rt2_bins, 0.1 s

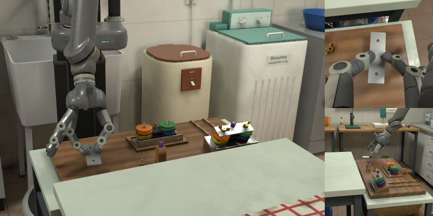R 735 -15 888, 58 2 -81, 2 -100 0, 14, tips 0 -20 176, 30 107 170, 0 17 178, -30 106 171. Camera 1827 -81 1439, -90 22 -37, 23 97 3

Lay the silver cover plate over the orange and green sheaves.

0 123 136 130 128 127 115 255 128 128 128 128 128 128 128 127 128 128 128 128
